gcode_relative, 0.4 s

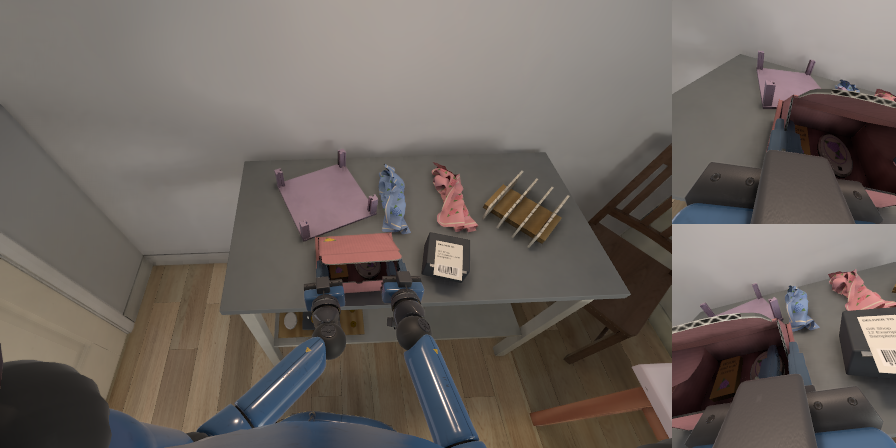R 551 -102 106, 94 15 -29, 14 -99 -5, 16. L 515 90 106, 94 20 -29, 22 -97 5, 2. Base. Camera 102 8 891, 58 6 -81, 11 -99 0

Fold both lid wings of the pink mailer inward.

T1 G91 G1 X-40.0 Y-7.6 Z12.0 A-0.2 B1.8 C0.0 S15.9
T2 G91 G1 X0.0 Y0.0 Z0.0 A0.0 B0.0 C0.0 S0.0
